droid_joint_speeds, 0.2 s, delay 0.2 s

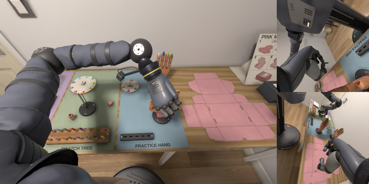R joints 118 78 -101 87 131 -95 -69, 441 -410 277, 0 0 -100, 8 100 0, 14, tips 17 26 106, 17 67 108, 7 44 74, -10 40 66, -21 39 59. L joints 83 39 -79 116 128 -64 -99, 358 -10 200, 16 -54 -82, 93 37 -6, 0, tips 17 -37 106, 19 -52 108, 6 -43 71, -10 -40 64, -22 -39 58. Torso joints 647. Base. Head 19 50. Camera 123 24 552, 61 21 -77, 32 -95 0

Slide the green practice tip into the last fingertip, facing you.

[-0.02, 0.01, -0.01, 0.02, -0.01, 0.03, -0.01, 0.85, 0.000, 0.000, 0.000, 0.000, 0.000, 0.000, 0.000, 0.000, 0.000, 0.000, 0.000, 0.000, 0.000, 0.000, 0.000, -0.04, -0.29, 0.11, -0.82, 0.21, -0.41, -0.27, 1.00, 0.000, 0.000, 0.000, 0.000, 0.000, 0.000, 0.000, 0.000, 0.000, 0.000, 0.000, 0.000, 0.000, 0.000, 0.000, 0.013, 0.000, 0.000, 0.00, 0.00, 0.00]
